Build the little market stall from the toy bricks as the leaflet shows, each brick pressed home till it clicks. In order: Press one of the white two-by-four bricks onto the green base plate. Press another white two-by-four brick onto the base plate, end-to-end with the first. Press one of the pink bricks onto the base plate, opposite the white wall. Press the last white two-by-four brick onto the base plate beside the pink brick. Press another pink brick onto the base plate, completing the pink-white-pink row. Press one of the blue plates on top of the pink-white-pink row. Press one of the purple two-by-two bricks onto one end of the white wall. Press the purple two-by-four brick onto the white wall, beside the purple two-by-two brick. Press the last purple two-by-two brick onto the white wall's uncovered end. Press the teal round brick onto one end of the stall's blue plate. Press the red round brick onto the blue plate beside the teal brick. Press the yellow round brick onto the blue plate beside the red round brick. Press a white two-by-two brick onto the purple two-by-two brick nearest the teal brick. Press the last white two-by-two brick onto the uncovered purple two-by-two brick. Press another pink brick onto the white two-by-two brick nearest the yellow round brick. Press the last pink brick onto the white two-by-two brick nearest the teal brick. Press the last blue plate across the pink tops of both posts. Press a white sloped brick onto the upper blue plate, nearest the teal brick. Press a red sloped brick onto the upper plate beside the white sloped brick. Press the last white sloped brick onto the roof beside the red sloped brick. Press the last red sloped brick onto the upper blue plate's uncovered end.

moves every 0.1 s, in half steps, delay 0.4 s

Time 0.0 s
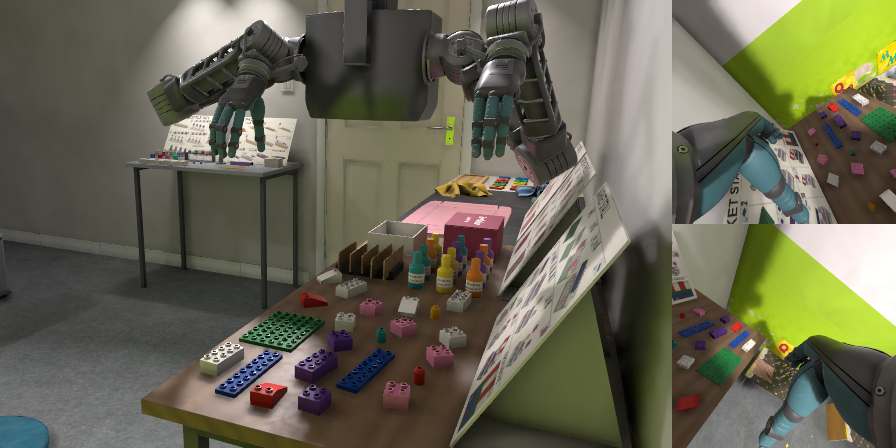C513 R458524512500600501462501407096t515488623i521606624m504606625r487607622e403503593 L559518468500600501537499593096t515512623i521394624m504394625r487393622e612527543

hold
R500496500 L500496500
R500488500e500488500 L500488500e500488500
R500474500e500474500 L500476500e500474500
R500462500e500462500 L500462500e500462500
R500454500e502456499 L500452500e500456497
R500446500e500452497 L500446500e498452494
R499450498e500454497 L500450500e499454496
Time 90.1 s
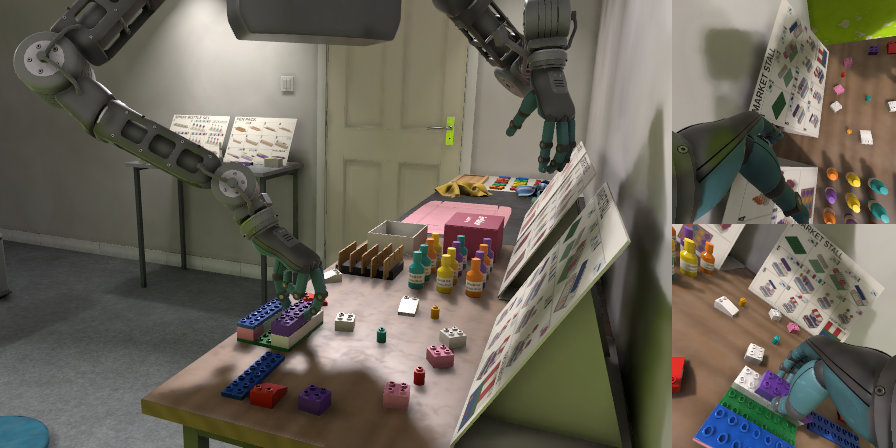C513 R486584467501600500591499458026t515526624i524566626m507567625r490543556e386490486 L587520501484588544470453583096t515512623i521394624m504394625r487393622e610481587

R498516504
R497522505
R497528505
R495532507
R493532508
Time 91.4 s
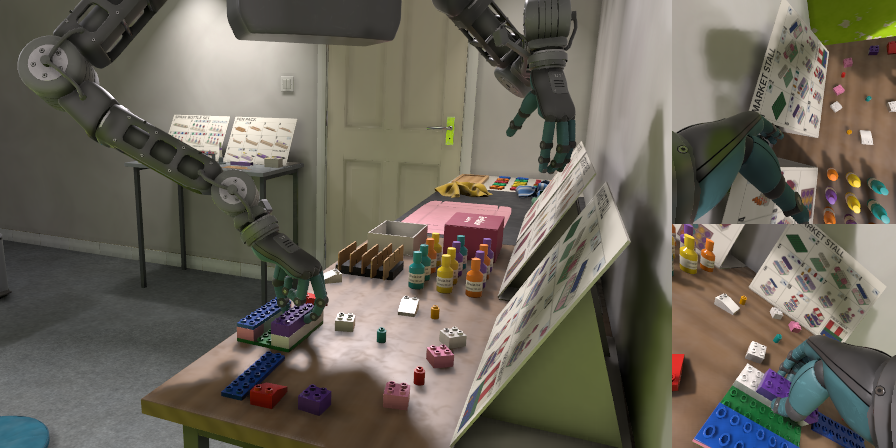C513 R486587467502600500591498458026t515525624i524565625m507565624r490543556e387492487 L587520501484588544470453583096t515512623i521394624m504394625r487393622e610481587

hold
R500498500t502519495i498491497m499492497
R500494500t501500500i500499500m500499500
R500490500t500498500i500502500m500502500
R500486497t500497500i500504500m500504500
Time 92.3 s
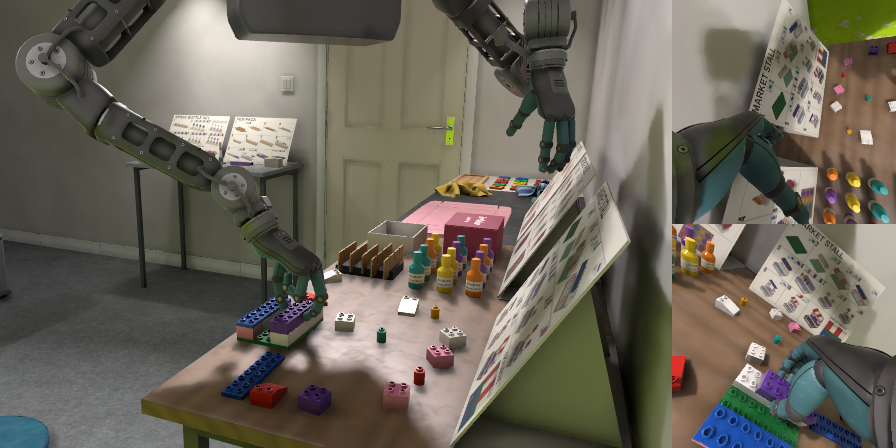C513 R486585467502600500591499458030t515522624i524567625m507567625r490543556e386491487 L587520501484588544470453583096t515512623i521394624m504394625r487393622e610481587

R519492386501504502500t500500501r500499505
R520498377t500501500r500499504
R521500374498504501500e550484430
R519500373498504501500e554482432
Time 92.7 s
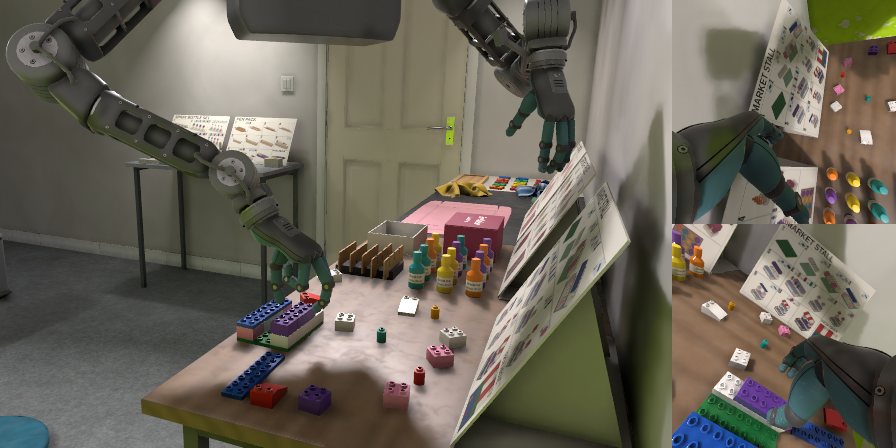C513 R487579459501600500590499457058t515510624i524583625m507582625r490541561e385488483 L587520501484588544470453583096t515512623i521394624m504394625r487393622e610481587

R519500378500504500500e556482438
R517506392500504500500
R512522422
R508536453
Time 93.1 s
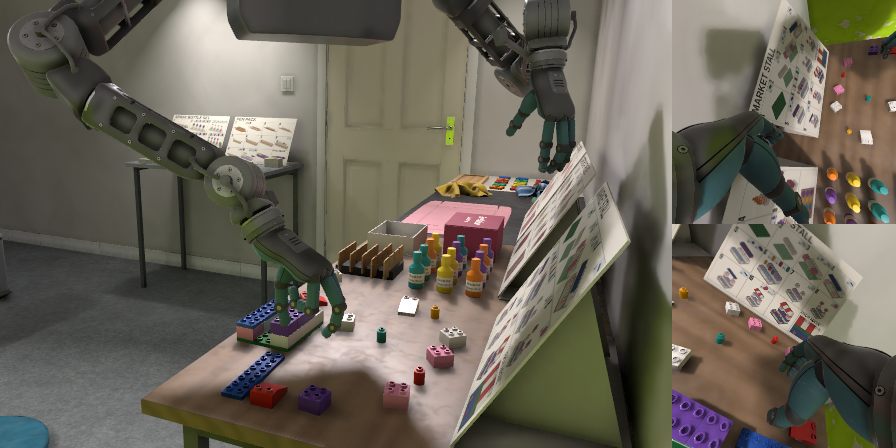C513 R491578433501600500589500455057t515511624i524583625m507582626r490540566e393485469 L587520501484588544470453583096t515512623i521394624m504394625r487393622e610481587

R504538479
R499528493
R499518498
R498510501
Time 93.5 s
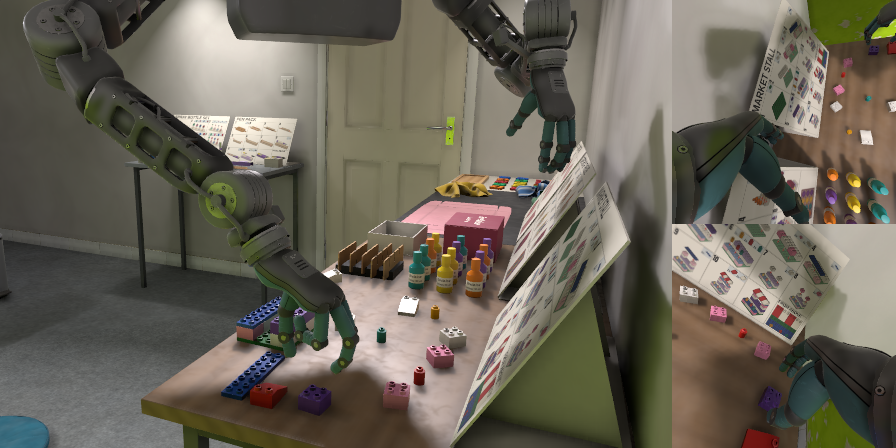C513 R494581413500600500588500453057t515511624i524583625m507582626r490540566e405483458 L587520501484588544470453583096t515512623i521394624m504394625r487393622e610481587

R501506502
hold
hold
hold
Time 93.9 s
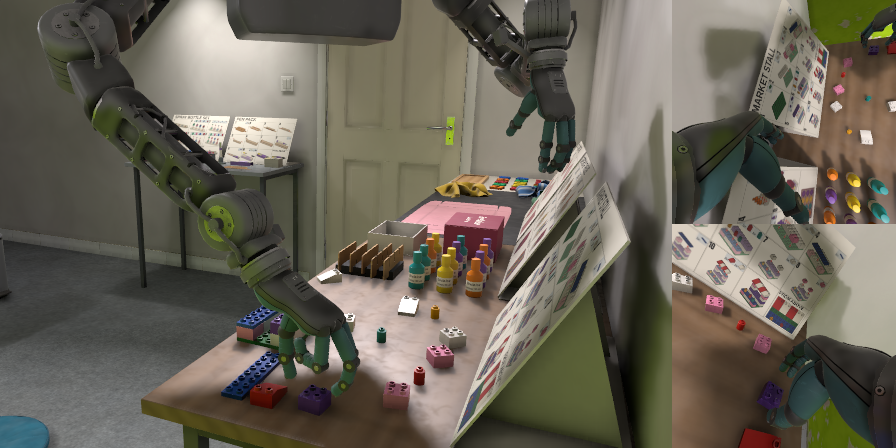C513 R494586412500600500588500453057t515511624i524583625m507582626r490540566e410484457 L587520501484588544470453583096t515512623i521394624m504394625r487393622e610481587

hold
R498514501t500512500i500488500m500488500
R497526502501500502500
R498528504t500511500i500488500m500487500
R500518500t500510500i500488500m500488500
Rt500509500i500495500m500494500
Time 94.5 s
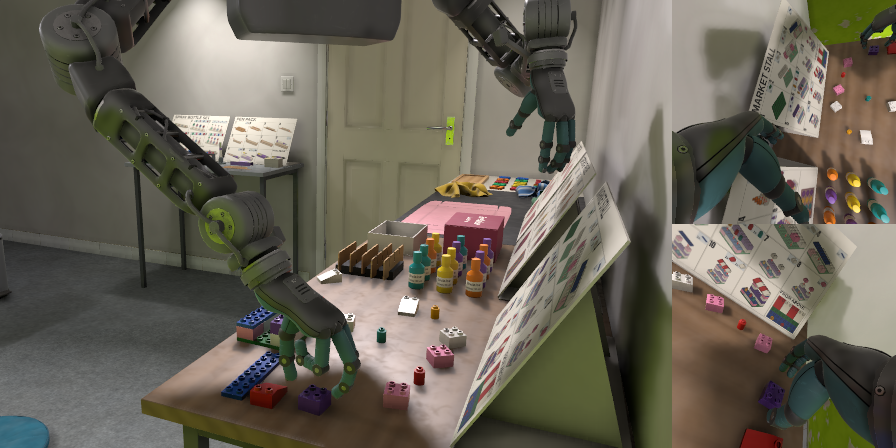C513 R494587412500600500588500453057t515511624i524583625m507582626r490540566e410484457 L587520501484588544470453583096t515512623i521394624m504394625r487393622e610481587

R500504500t500499500i499499500m500498499
Rt501513496i499495498m499494497r500500499
R498502501t502525491i498488496m499487494r500500497
R497494500t504535486i498483494m499483492
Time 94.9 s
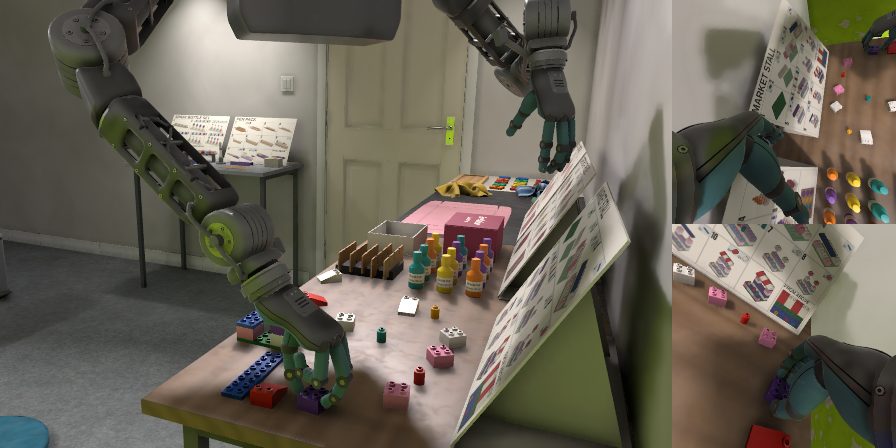C513 R494591412500600501588501453032t515523624i524570625m507569626r490540566e413486457 L587520501484588544470453583096t515512623i521394624m504394625r487393622e610481587

R499482498m499483493r500500497
R500458500i498483495m499482493r500500497
R502438506
R498432532t503533487r500500497
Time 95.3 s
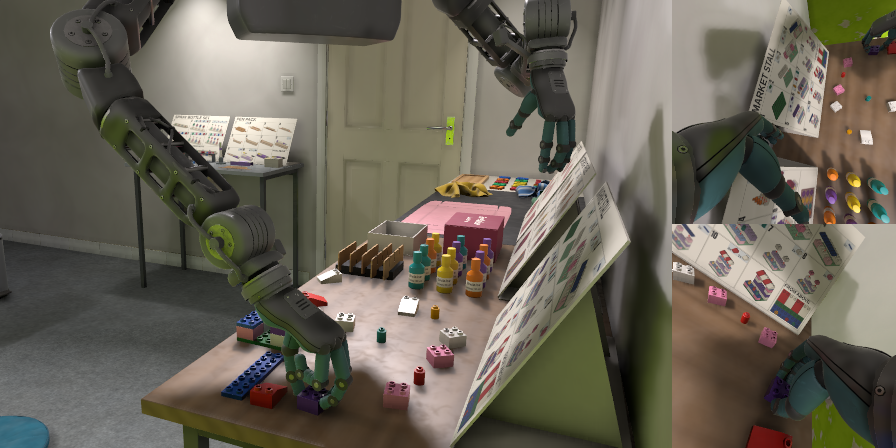C513 R494592412500600501588500453027t515525624i524567625m506566625r490540565e413486457 L587520501484588544470453583096t515512623i521394624m504394625r487393622e610481587

R496438567500498500500
R495462603500496500500i497482494r500501497
R495484623500496500500
R496500633500496500500
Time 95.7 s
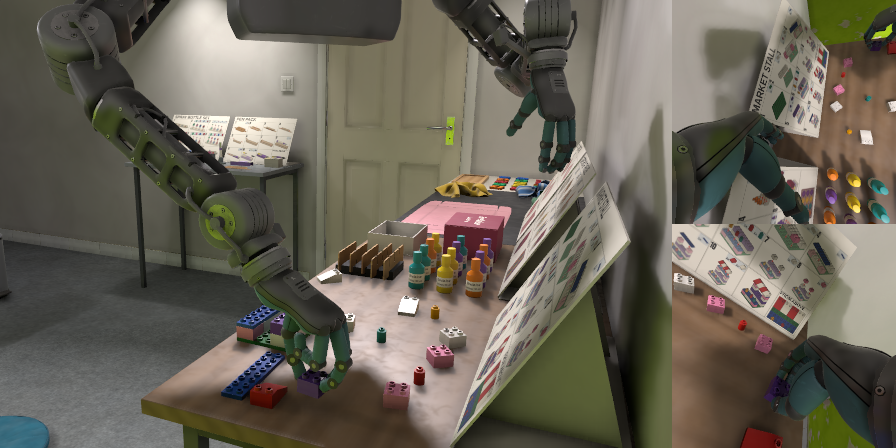C513 R494584412500600500588501453026t515526624i524567625m506566626r490540561e408484458 L587520501484588544470453583096t515512623i521394624m504394625r487393622e610481587

R494502635500496500500r500501499e462518555
R494502632501496502500
R493500630501496502500
R495502626r500501499
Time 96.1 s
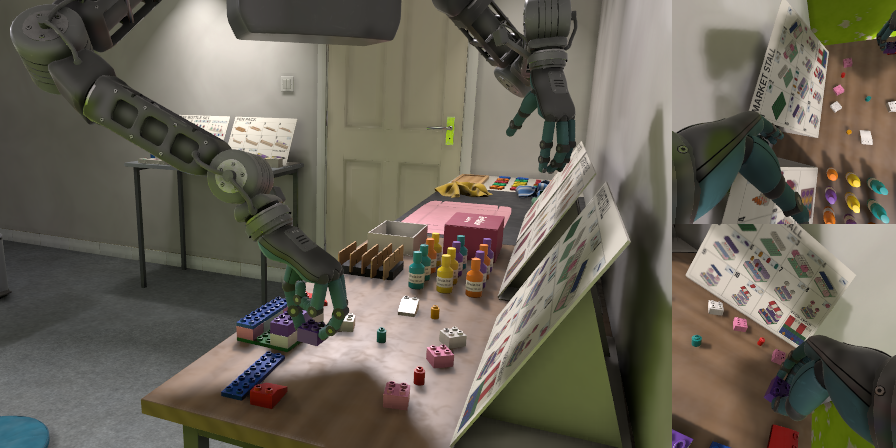C513 R493575431500600500589500455026t515526624i523567625m506566626r490541558e396484466 L587520501484588544470453583096t515512623i521394624m504394625r487393622e610481587

R496504615500496500500
R497514586
R497526558
R499532531
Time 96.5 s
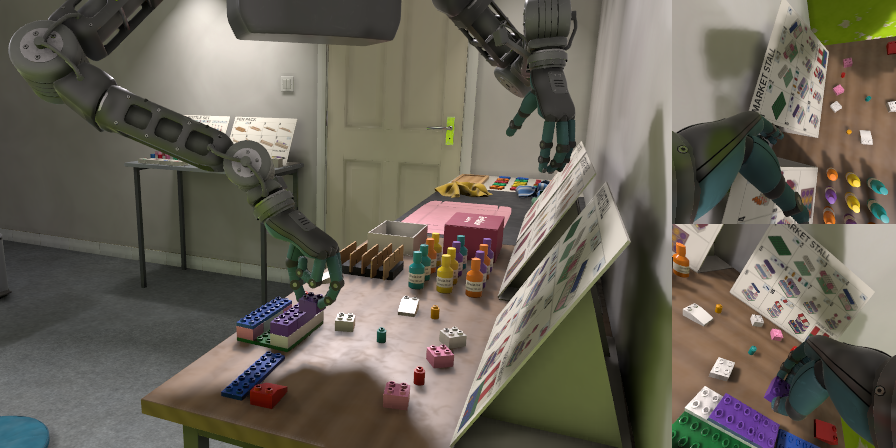C513 R492575458499600500590501457026t515526624i523567625m506566626r490542557e389488478 L587520501484588544470453583096t515512623i521394624m504394625r487393622e610481587

R500528513
R501518502
R500510497
hold
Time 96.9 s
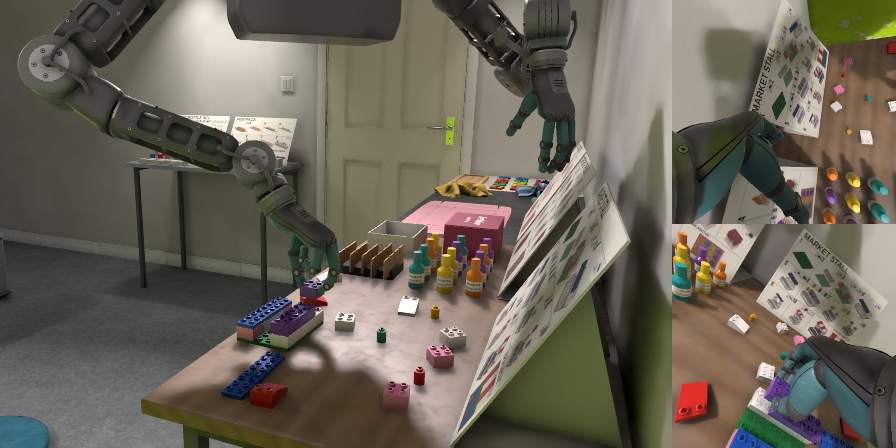C513 R491577476499600500591501459026t515526624i523567625m506566626r490543556e387492488 L587520501484588544470453583096t515512623i521394624m504394625r487393622e610481587

hold
hold
hold
Rt502532488
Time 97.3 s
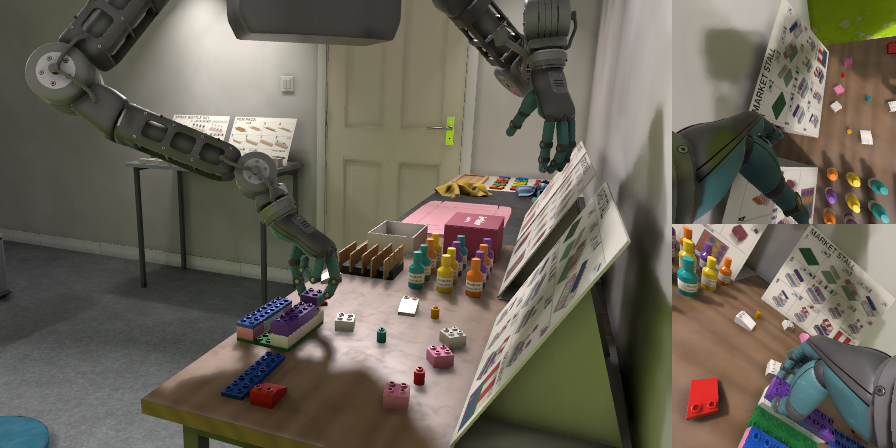C513 R491582479499600500591501459026t515526624i523567625m506566626r490543556e388494490 L587520501484588544470453583096t515512623i521394624m504394625r487393622e610481587

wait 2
R497504500501496494500
R495508497499492493500
R493510495
R500510497500498497500
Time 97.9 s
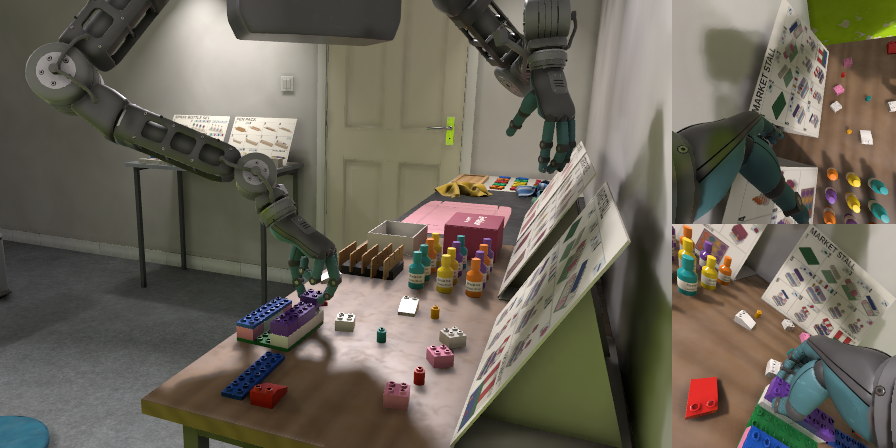C513 R491582479499600500591501459026t514526624i523566625m506566626r490543556e388494490 L587520501484588544470453583096t515512623i521394624m504394625r487393622e610481587

hold
R500504500
hold
hold
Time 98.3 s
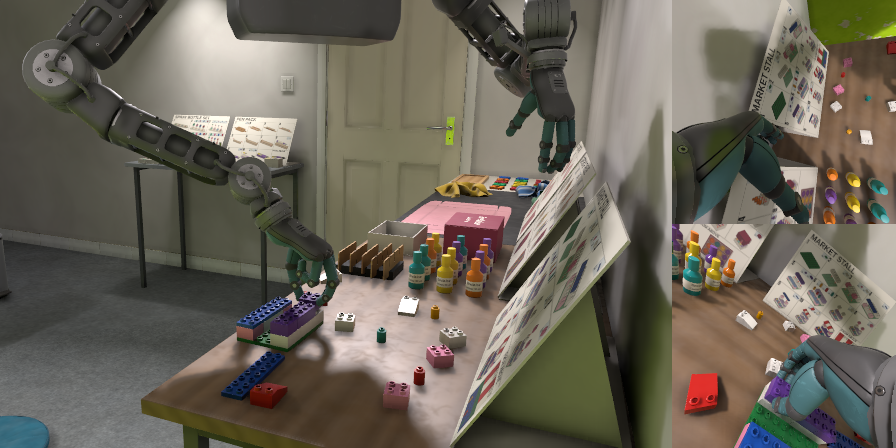C513 R491583478502600500593498462026t514526624i523566625m506566626r490543556e387493489 L587520501484588544470453583096t515512623i521394624m504394625r487393622e610481587

hold
R500502500500504500500
R500502500500508500500
hold
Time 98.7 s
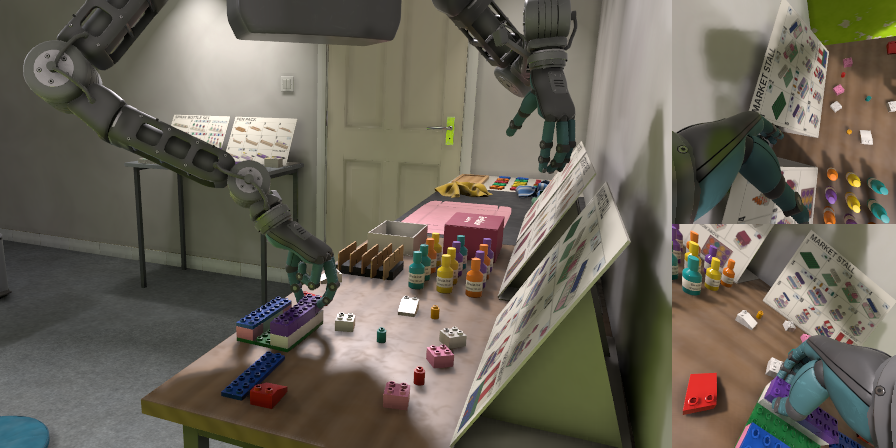C513 R491584478503600500593497463026t514526624i523566625m506566626r490543556e387493489 L587520501484588544470453583096t515512623i521394624m504394625r487393622e610481587

R503504500
hold
R500504500
R498510501
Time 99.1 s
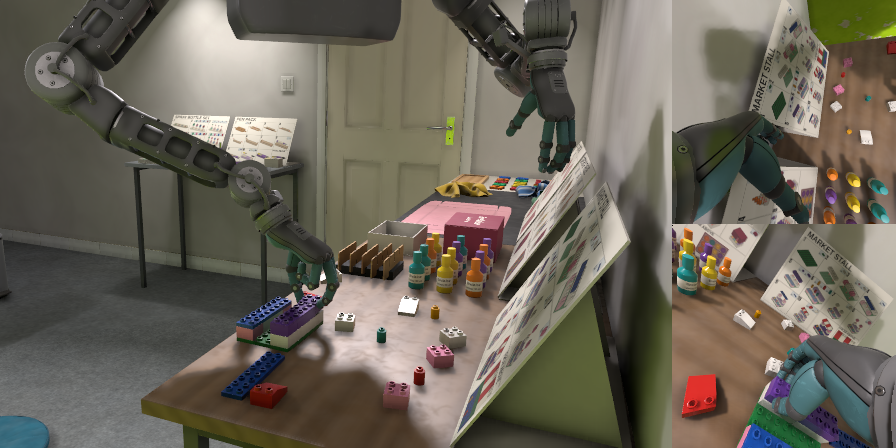C513 R491584478503600500591497459026t514526624i523566625m506566626r490543556e387494490 L587520501484588544470453583096t515512623i521394624m504394625r487393622e610481587

R497516502
R495522504
R497524505
R494524505t505533487
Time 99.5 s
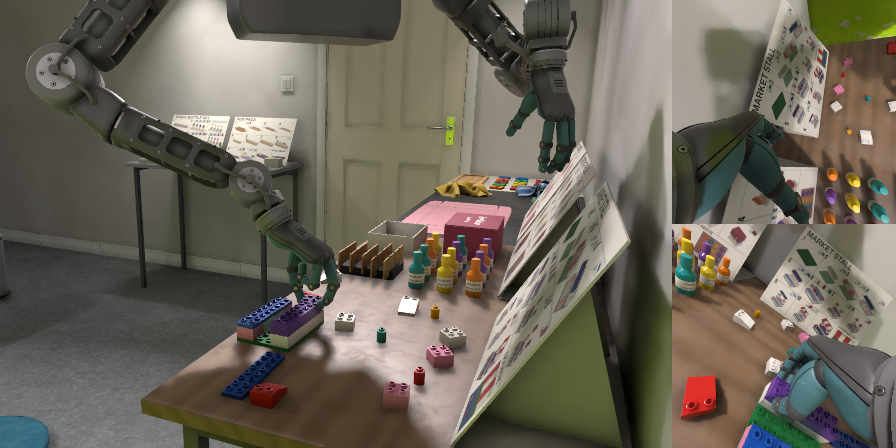C513 R491584478503600500591497459026t514526624i523566625m506566626r490543556e387494491 L587520501484588544470453583096t515512623i521394624m504394625r487393622e610481587

R494522505
R495512504e502500493
R497506502
R498504501
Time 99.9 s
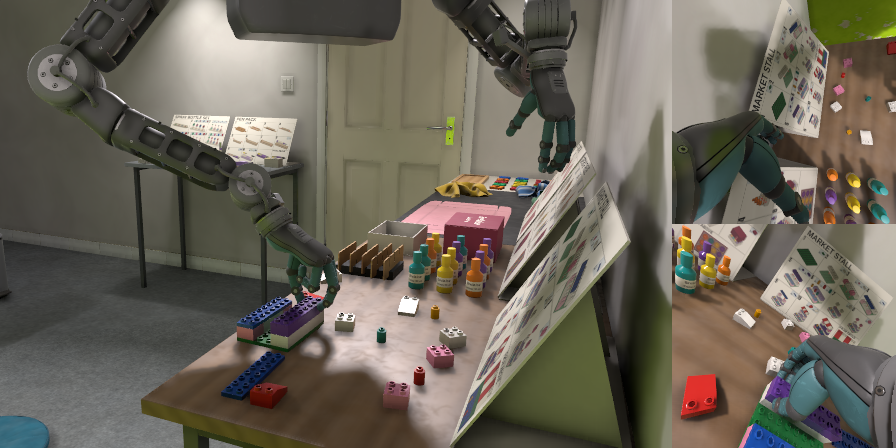C513 R491586478504600500591497459026t514525624i523565625m506565625r490543556e388495492 L587520501484588544470453583096t515512623i521394624m504394625r487393622e610481587

hold
hold
R498504501t502518496i499491498m500491497
R500502503t500501500i500499500m500499500
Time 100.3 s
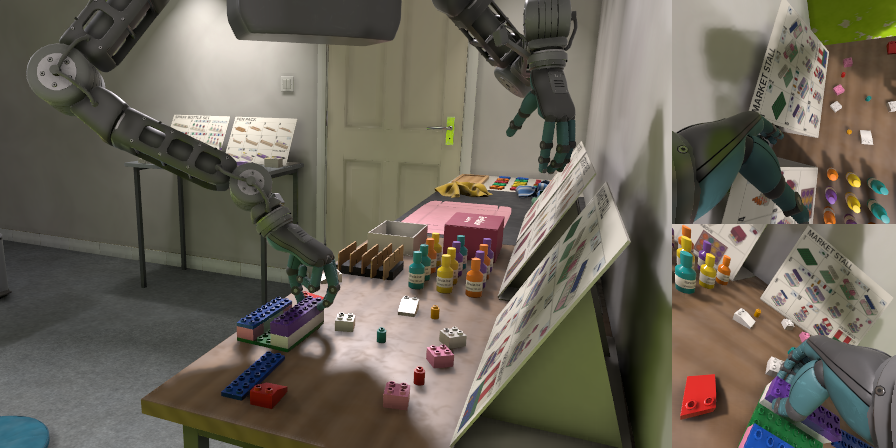C513 R491585478503600500591497459026t514525624i523565625m506565625r490543556e388494490 L587520501484588544470453583096t515512623i521394624m504394625r487393622e610481587

R501498502t500498500i500502500m500502500
R498494501t500497500i500504500m500504500
R498486501t501494500i500508500m500508500r500499502
R500478500t501495500i500507500m500508500r500499505
R500474500t501498500i500504500m500505500r500499505
R500474500m500501500r500499506
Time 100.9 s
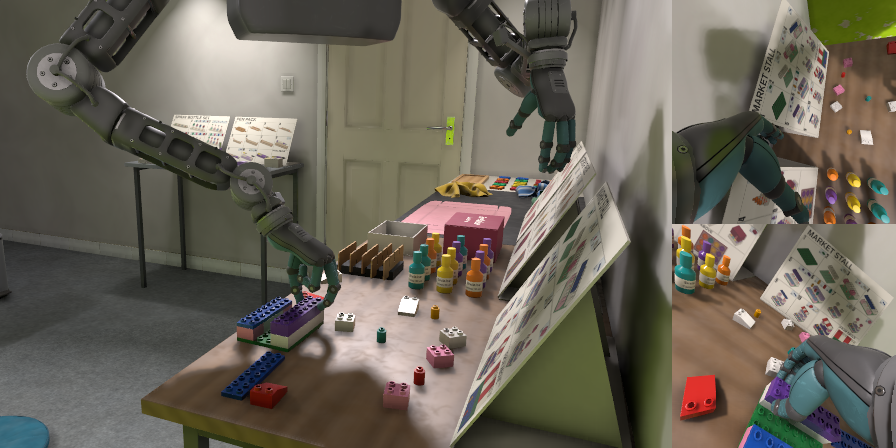C513 R491585478503600500591497459029t514522624i523567625m506566626r490543556e388494490 L587520501484588544470453583096t515512623i521394624m504394625r487393622e610481587

R500482500t500501500i501500500r500499505
Rr500499504
Rt500501500
hold
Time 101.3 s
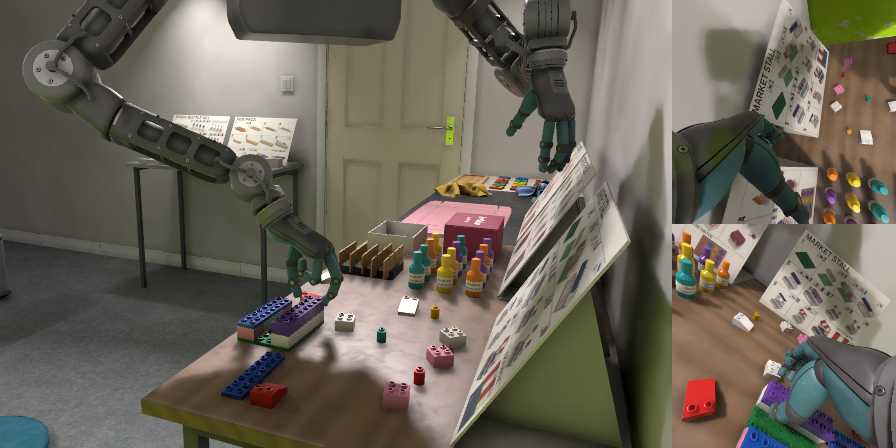C513 R491581478503600500591497459042t515518624i523574625m506575625r490542560e386493489 L587520501484588544470453583096t515512623i521394624m504394625r487393622e610481587

R502500499t500504500i500497500m500497500r500500501
R509496495t501508499i499496499m500496499r500499500
R517492489t500503500i500498500m500498500
R535492480501500502500t501509499i499495500m500495499r500500499
R553494471500502503500t500498500i500501500m500501500r500500501
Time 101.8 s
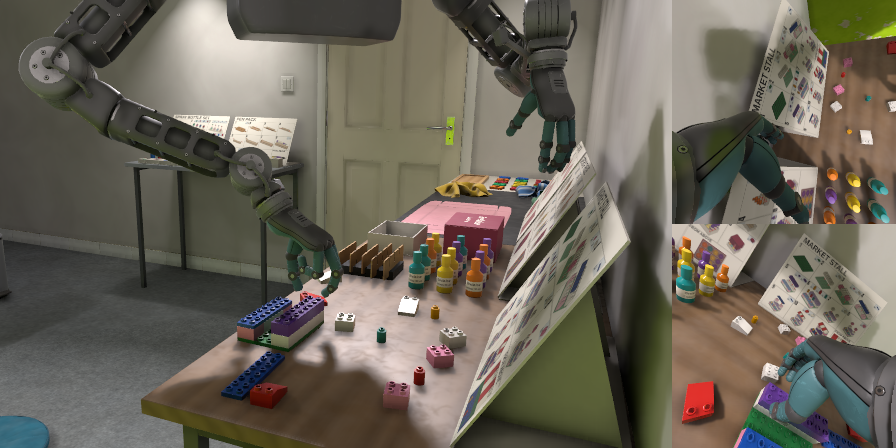C513 R491579478503600500591497459041t515519624i524574625m506574625r490540565e386492489 L587520501484588544470453583096t515512623i521394624m504394625r487393622e610481587

R578496457500502503500i500501500m500501500
R590500449t499495501r500500501
R592504445500500503500
R581512454
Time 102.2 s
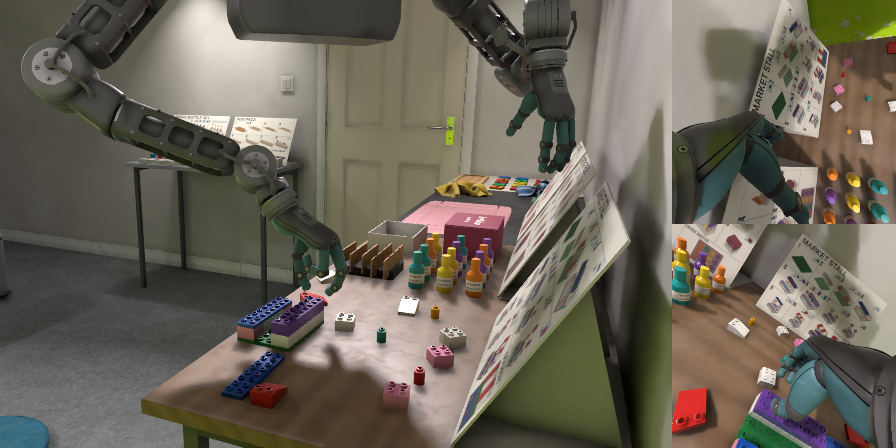C513 R494578476502600500591498459031t515525624i524570625m506571625r490540565e388493487 L587520501484588544470453583096t515512623i521394624m504394625r487393622e610481587

R556526468
R530538484e542512492
R511536494
R503526498500502500500
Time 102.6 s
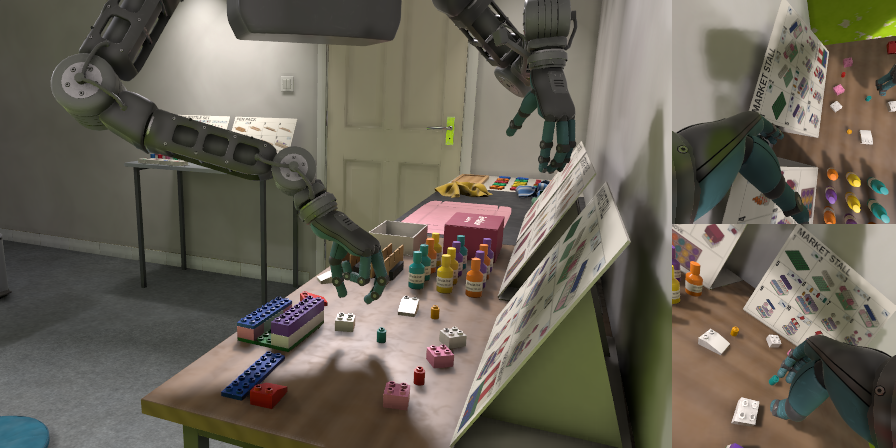C513 R512578466501600500591500458034t515522624i523571625m506571625r490540566e404500481 L587520501484588544470453583096t515512623i521394624m504394625r487393622e610481587

R502516499
R500508500
hold
hold
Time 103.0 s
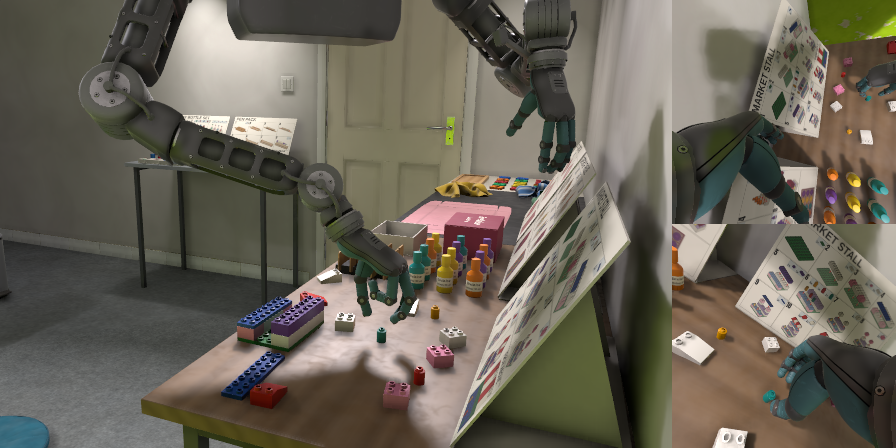C513 R520585462500600500591500458035t515522625i523571625m506571625r490540566e414502479 L587520501484588544470453583096t515512623i521394624m504394625r487393622e610481587

hold
R500502500
hold
hold
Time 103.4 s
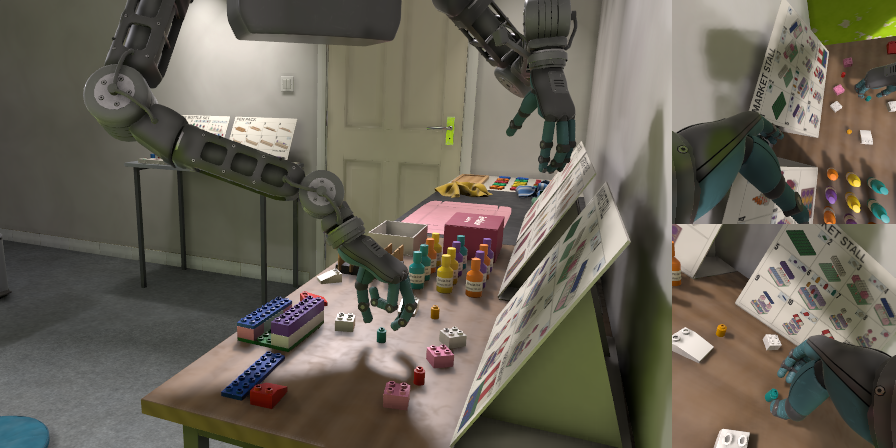C513 R520587462500600500591500458035t515522625i523571625m506571625r490540566e415503479 L587520501484588544470453583096t515512623i521394624m504394625r487393622e610481587

hold
R498510504500498500500t500506500i500496500m500496500
R497518505
R497522505t500506500i500496500m500496500
R500520503t500505500i500496500m500496500
R500514500t500505500i500496500m500496500
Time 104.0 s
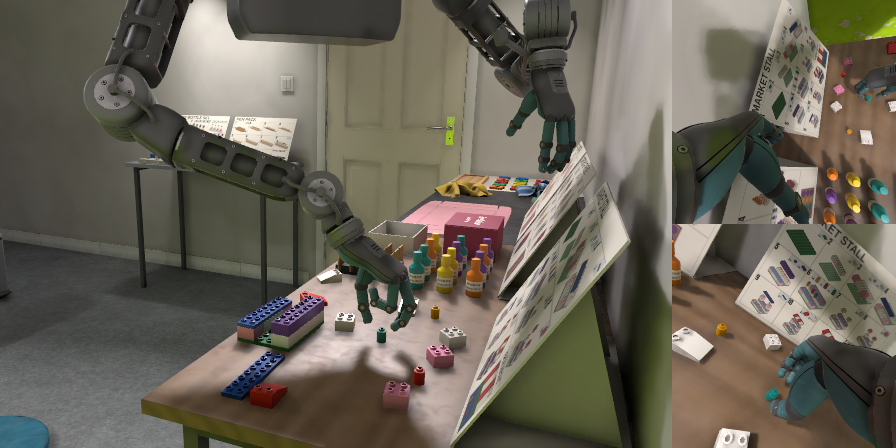C513 R520587462500600500591500458035t515522625i523571625m506571625r490540566e415503479 L587520501484588544470453583096t515512623i521394624m504394625r487393622e610481587

R502508499t500504500i500496500m500496500
R500504500t500505500i500496500m500496500
Rt500505500i500496500m500496500
Rt500505500i500495500m500496500
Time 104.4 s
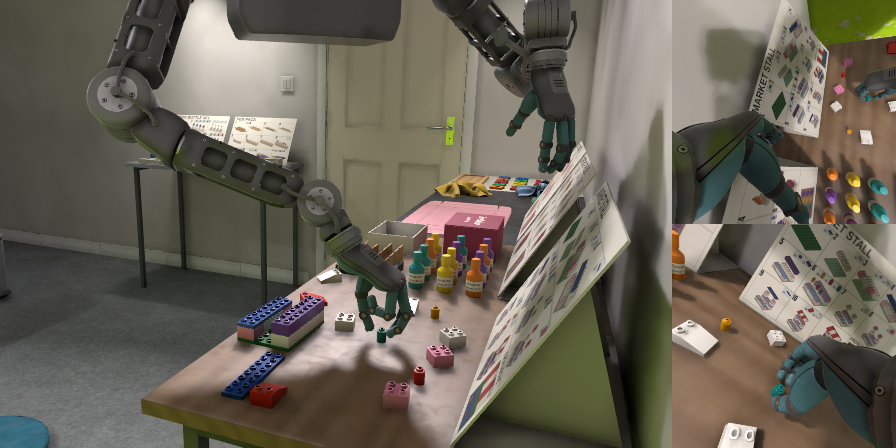C513 R519591462500600500591500458023t515529625i523566625m506566625r490540566e416504481 L587520501484588544470453583096t515512623i521394624m504394625r487393622e610481587

Rt500503500i500495500m500495500
Rt500502499i500499500m501500500
Rt501508497i499498499m500498499r500500499
Rt501514495i499496498m500496497r500500497
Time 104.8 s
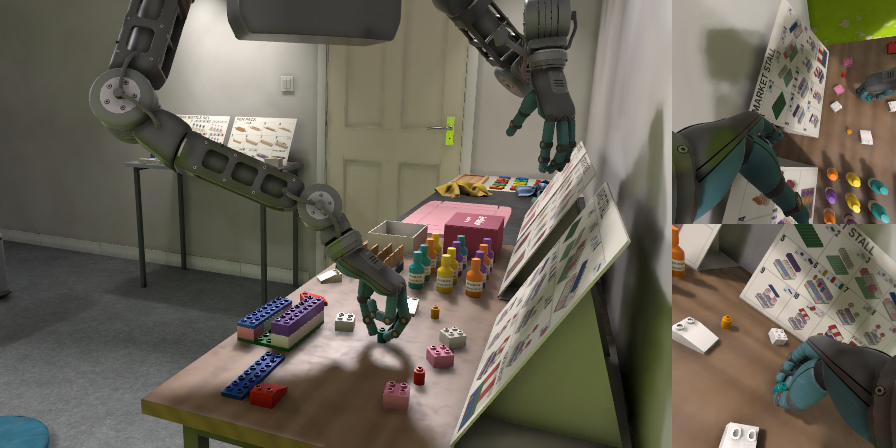C513 R519592462500600500591500458012t515535625i524562625m506561625r490540566e416504481 L587520501484588544470453583096t515512623i521394624m504394625r487393622e610481587

R500500500t501515495i499493497m499494497
R500492500m500494497r500500497
R500480500r500500497
R500458500r500500497
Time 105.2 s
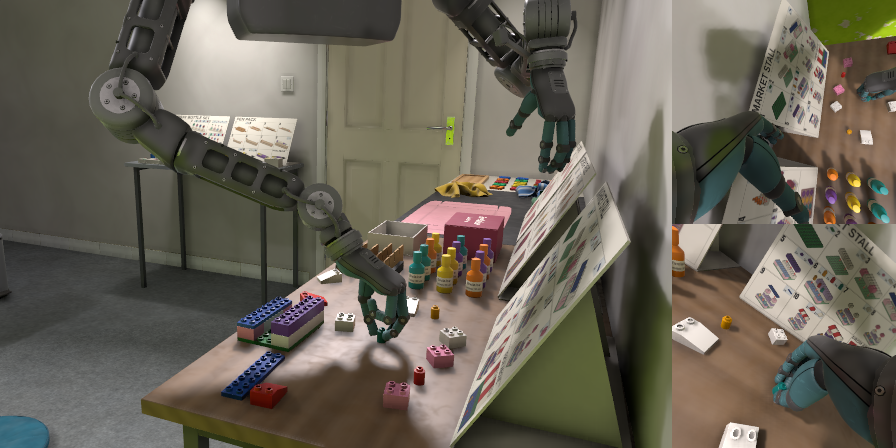C513 R519592462500600500591500458010t515536625i524560626m506560626r490540566e416504481 L587520501484588544470453583096t515512623i521394624m504394625r487393622e610481587

R494440499r500500497
R466434502
R431440503i498493498r500501497
R395464506e402452498
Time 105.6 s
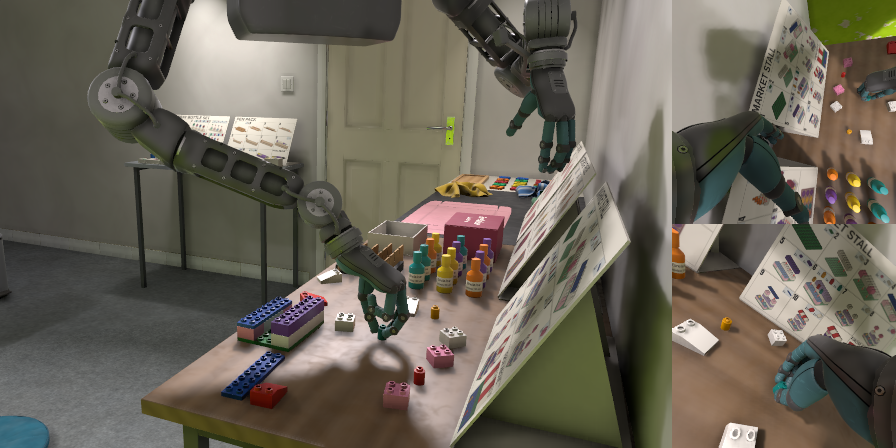C513 R519590462500600500591500458008t515538624i524560625m506560625r490540562e415504481 L587520501484588544470453583096t515512623i521394624m504394625r487393622e610481587

R377488505e395442506
R368502507t502513496r500501498e396436513
R368502507e404432517
R375502507e415430518
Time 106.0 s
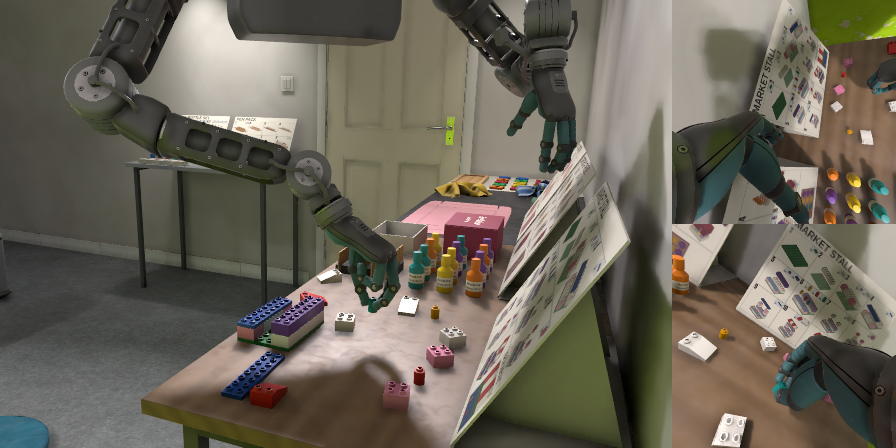C513 R513578463500600500591500458008t515537624i524560625m506560625r490540559e405499479 L587520501484588544470453583096t515512623i521394624m504394625r487393622e610481587

R387502505m499494497r500502499e430432517
R410508505
R434516504
R463522501498500501500
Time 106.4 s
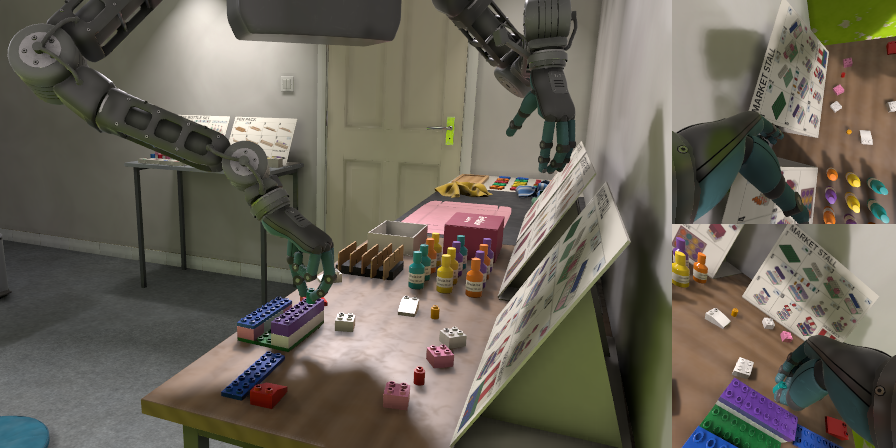C513 R490576464500600500591500458008t515537624i524560625m506560625r490541557e384487481 L587520501484588544470453583096t515512623i521394624m504394625r487393622e610482587

R483522501
R496516501
R499510498
hold
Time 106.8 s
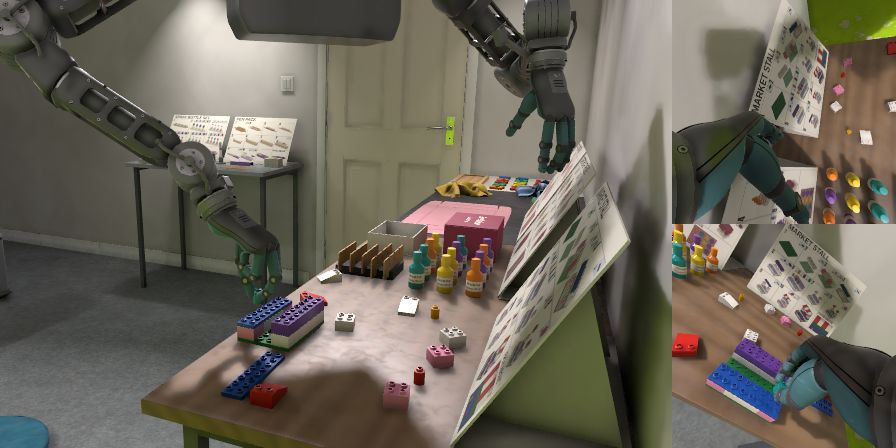C513 R467577465500600500591500458008t515538624i524560625m506559624r490544555e373476484 L587520501484588544470453583096t515512623i521394624m504394625r487393622e610481587

hold
hold
hold
hold
